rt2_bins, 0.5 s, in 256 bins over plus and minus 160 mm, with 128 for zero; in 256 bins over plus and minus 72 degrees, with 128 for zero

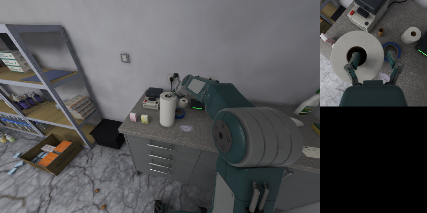R 641 156 228, 60 39 -70, 54 -84 0, 58. Camera 28 166 587, 79 10 -60, 12 -99 0

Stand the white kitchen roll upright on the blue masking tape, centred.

0 128 128 128 128 128 128 157
